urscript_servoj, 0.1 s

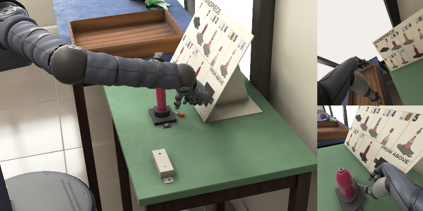R joints 95 77 -116 82 141 -48 -35, 508 -407 49, -18 42 -89, 92 39 0, 9, tips 15 30 124, 15 64 125, 6 43 74, -10 40 66, -22 39 60. L joints 115 15 -82 97 79 -96 80, 508 -24 334, 0 0 -100, -100 0 0, 96, tips 15 12 123, 21 -106 124, 4 -106 125, -13 -107 122, -28 -104 102. Torso joints 605. Base. Camera -37 -1609 822, 31 80 -51, 92 -39 -6
servoj([1.6549, 1.3509, -2.0189, 1.4394, 2.4589, -0.8320, -0.6170]) # right
rq_move(231) # right
set_thumb([0.015, 0.030, 0.124]) # right
set_index([0.015, 0.064, 0.125]) # right
set_middle([0.006, 0.043, 0.074]) # right
set_ring([-0.010, 0.040, 0.066]) # right
set_little([-0.022, 0.039, 0.060]) # right
servoj([2.0059, 0.2658, -1.4359, 1.6893, 1.3771, -1.6720, 1.4002]) # left
rq_move(0) # left
set_thumb([0.015, 0.012, 0.123]) # left
set_index([0.021, -0.106, 0.124]) # left
set_middle([0.004, -0.106, 0.125]) # left
set_ring([-0.013, -0.107, 0.122]) # left
set_little([-0.028, -0.104, 0.102]) # left
set_torso([0.605])
set_base([0.000, 0.000, 0.0000])

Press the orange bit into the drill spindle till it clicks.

servoj([1.6500, 1.3496, -2.0182, 1.4377, 2.4609, -0.8282, -0.6210]) # right
rq_move(230) # right
set_thumb([0.015, 0.029, 0.125]) # right
set_ring([-0.010, 0.041, 0.065]) # right
set_little([-0.021, 0.039, 0.060]) # right
set_base([0.000, 0.000, 0.0002])
